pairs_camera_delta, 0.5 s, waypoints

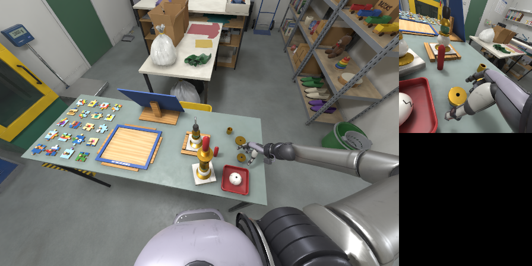R 216 111 679, -45 64 61, -40 -76 51, 53, tips 13 -5 104, 12 84 105, 6 36 63, -8 34 55. Base. Head -5 57. Camera 680, 0 -55 -83

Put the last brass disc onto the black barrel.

position x=-4 y=+9 z=+12 grip=-18 thumb thumb_x=+0 thumb_y=+12 thumb_z=+0 index index_x=+0 index_y=-12 index_z=+0 middle middle_x=-1 middle_y=+0 middle_z=+0 ring ring_x=+0 ring_y=+0 ring_z=+0 | base forward=+0 left=+0 turn_left=+0.0 | head pan=+0.1 tilt=-0.2
